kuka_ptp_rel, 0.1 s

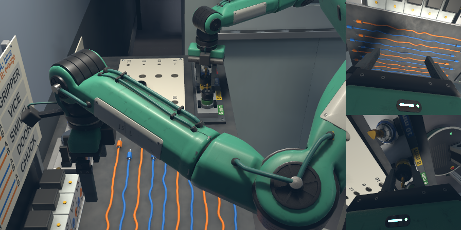R joints -6 43 -22 115 36 -89 134, 378 -332 934, 0 0 -100, -98 21 0, 36. L joints 49 41 -49 92 60 -100 37, 619 296 1117, 0 0 -100, 0 -100 0, 110. Torso joints 903. Base. Camera 456 890 1676, 2 -81 -59, -100 -1 -2

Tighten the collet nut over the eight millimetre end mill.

R: GRIP(49.2)
